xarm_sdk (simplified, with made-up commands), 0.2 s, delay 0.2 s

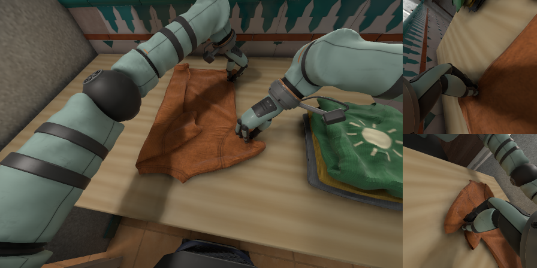R 495 -47 805, -2 4 -100, -38 93 4, 0, tips 12 31 106, 18 41 105, 3 41 106. L 732 2 805, 15 18 -97, -14 98 16, 0, tips 13 -33 106, 18 -43 106, 4 -41 107. Base. Head 10 33. Camera 289 15 1125, 53 15 -83, 16 -98 -7
right.set_servo_cartesian([495.4, -46.9, 804.6, 177.7, -0.1, -157.8])
right.set_gripper_position(0)
right.move_thumb(11.7, 31.4, 105.6)
right.move_index(18.0, 41.4, 105.3)
right.move_middle(3.0, 40.8, 106.4)
left.set_servo_cartesian([732.3, 2.5, 805.2, 170.7, 10.0, -173.4])
left.set_gripper_position(0)
left.move_thumb(12.7, -32.5, 105.8)
left.move_index(17.6, -43.1, 105.8)
left.move_middle(4.0, -41.1, 106.5)
base.move(0.0, 0.0, 0.0)
head.move(10.0, 33.0)

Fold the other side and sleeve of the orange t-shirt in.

right.set_servo_cartesian([494.5, -38.6, 824.6, 178.5, 0.1, -161.0])
right.move_thumb(16.8, 67.8, 85.9)
right.move_index(14.8, 20.0, 93.1)
right.move_middle(5.0, 26.7, 98.1)
left.set_servo_cartesian([731.5, 3.8, 809.9, 172.4, 11.8, -173.4])
left.move_thumb(17.3, -69.4, 85.9)
left.move_index(15.6, -21.0, 93.9)
left.move_middle(4.2, -27.5, 98.4)
